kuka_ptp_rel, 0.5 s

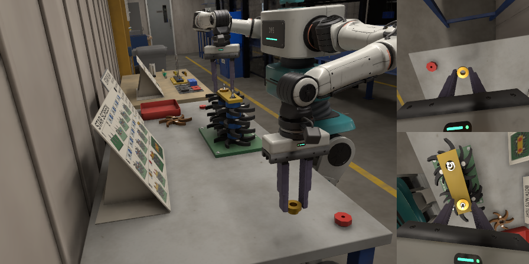R joints 102 17 -88 112 -77 91 30, 341 -15 998, 0 0 -100, 90 -43 0, 54. L joints 74 89 -85 81 -89 79 -98, 364 611 865, 0 0 -100, 100 0 0, 35. Torso joints 361. Base. Camera 657 1160 1272, -16 -92 -35, -98 20 -8

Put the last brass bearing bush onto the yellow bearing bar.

R: PTP_REL {A1 3.14, A2 0.98, A3 3.42, A4 -1.32, A5 4.41, A6 3.41, A7 -1.53}
R: GRIP(53.6)
L: PTP_REL {A1 3.70, A2 1.34, A3 5.22, A4 2.84, A5 -1.13, A6 8.83, A7 1.64}
L: GRIP(0.3)
